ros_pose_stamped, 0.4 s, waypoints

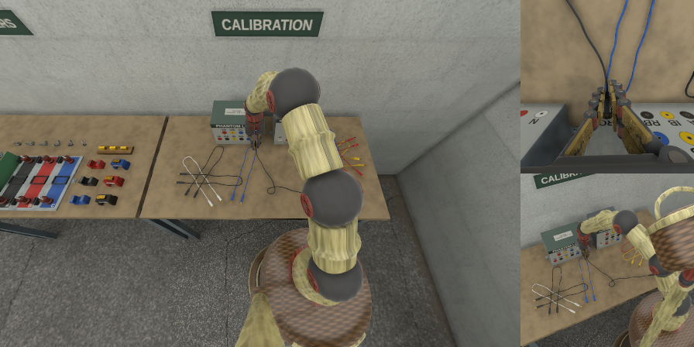R 669 150 63, 0 0 -100, 6 100 0, 9. Base. Camera 44 188 925, 46 -5 -88, -10 -100 0
pose: {position: {x: 0.6692, y: 0.1498, z: 0.0626}, orientation: {x: 0.032, y: 0.999, z: -0.002, w: 0.002}}
gripper: {position: 0.0085}
base: {forward: 0.0000, left: 0.0000, turn_left: 0.000}

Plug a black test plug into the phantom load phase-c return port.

pose: {position: {x: 0.6801, y: 0.1496, z: 0.0645}, orientation: {x: 0.032, y: 0.999, z: -0.003, w: 0.010}}
gripper: {position: 0.0000}
base: {forward: 0.0001, left: -0.0001, turn_left: 0.000}
